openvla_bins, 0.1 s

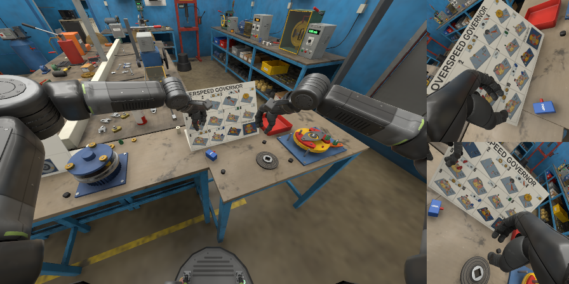R 201 -58 574, 0 70 71, -35 -67 66, 27, tips 15 26 124, 24 68 125, 6 68 126, -10 41 66, -21 39 59. L -62 -73 627, 1 70 71, -38 66 -64, 27, tips 15 -26 125, 24 -68 126, 6 -68 125, -10 -41 66, -22 -39 59. Base. Head 0 45. Camera 578, 0 -71 -71

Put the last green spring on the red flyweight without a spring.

130 128 128 128 128 128 72 128 128 128 128 128 128 128 128 128 128 128 128 128 128 128 130 128 128 128 128 128 71 128 128 128 128 128 128 128 128 128 128 128 128 128 128 128 131 136 130 128 128
